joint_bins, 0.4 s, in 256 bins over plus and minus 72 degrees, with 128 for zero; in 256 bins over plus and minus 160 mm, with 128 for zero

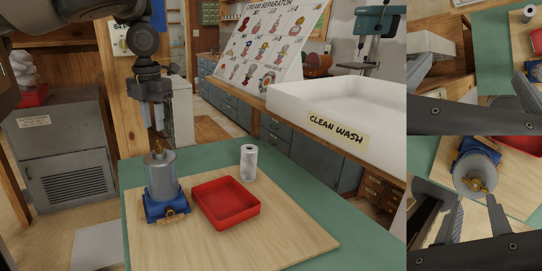R joints 108 29 -99 110 -84 14 -47, 495 -198 285, 0 0 -100, 60 -80 0, 32. L joints 153 -11 -125 72 -70 42 140, 563 24 604, 49 15 -86, -33 -88 -34, 110. Torso joints 868. Base. Camera 397 -792 521, 34 84 -42, 92 -38 -3

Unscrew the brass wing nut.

134 127 118 129 137 131 156 75 128 128 128 128 128 128 128 255 128 128 128 128
